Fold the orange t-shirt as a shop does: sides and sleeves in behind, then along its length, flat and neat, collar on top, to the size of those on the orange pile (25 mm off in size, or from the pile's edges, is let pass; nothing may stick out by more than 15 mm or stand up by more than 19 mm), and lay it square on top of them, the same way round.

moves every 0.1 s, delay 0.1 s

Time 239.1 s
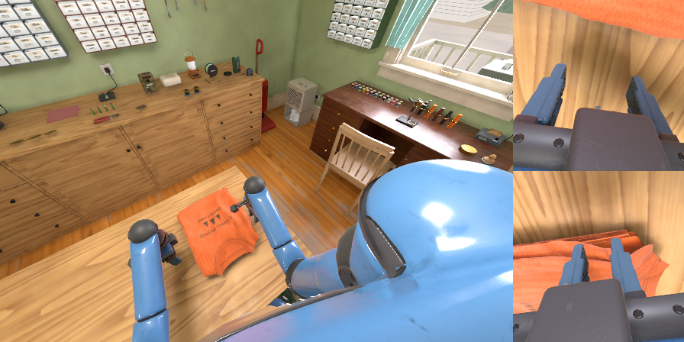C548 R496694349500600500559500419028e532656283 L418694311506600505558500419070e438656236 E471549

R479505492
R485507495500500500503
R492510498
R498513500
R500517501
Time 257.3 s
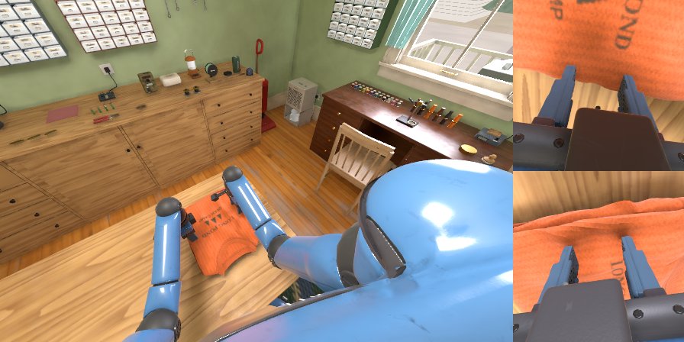C549 R478694361500600500558500419051e519650299 L431695329505600505558501419050e439651252 E471549

R518511474 L519510475
R510516486 L511516486
R503520497 L503520497
R500522501 L499522502
R499519502 L499520502
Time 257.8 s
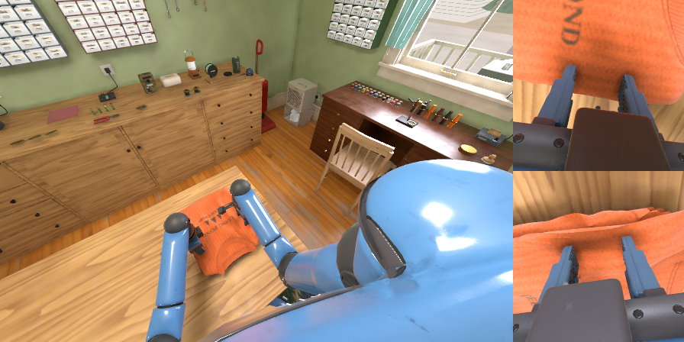C548 R484701352500600500558500419051e527655287 L438701320505600505558501419050e442655240 E471549

R499506501500500500497 L500507501
R500493501 L500494500
R500486501 L500487501
R500484501 L500484502
R500486502 L500485502
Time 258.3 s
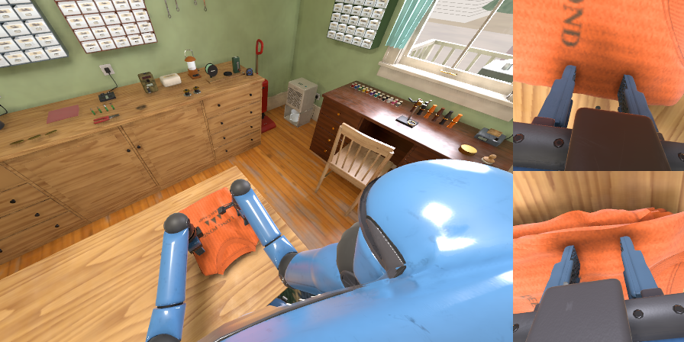C548 R485699352500600500558500419048e527655287 L438700320505600505558501419050e442655240 E471549

R502489502 L498488500
R511493504 L491492497
R521496506500500500503 L484495493
R526499507 L478497489
R527500506 L476500488
